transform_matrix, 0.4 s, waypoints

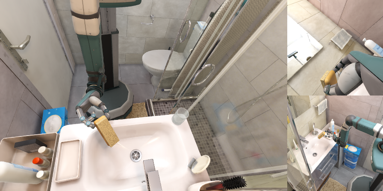R 652 -199 1038, 96 27 12, 26 -96 9, 26, tips 15 16 124, 15 70 126, 6 44 71. Camera 854 -206 1459, -46 37 -81, 45 88 15
matrix: -0.140 0.258 0.956 0.652 0.056 -0.962 0.268 -0.199 0.989 0.091 0.120 1.038; gripper: 0.026; thumb: 0.015 0.016 0.124; index: 0.015 0.070 0.126; middle: 0.006 0.044 0.071

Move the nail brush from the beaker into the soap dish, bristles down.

matrix: -0.158 0.233 0.959 0.654 0.060 -0.968 0.245 -0.214 0.986 0.096 0.139 1.037; gripper: 0.011; thumb: 0.015 0.021 0.124; index: 0.016 0.066 0.125; middle: 0.006 0.044 0.070
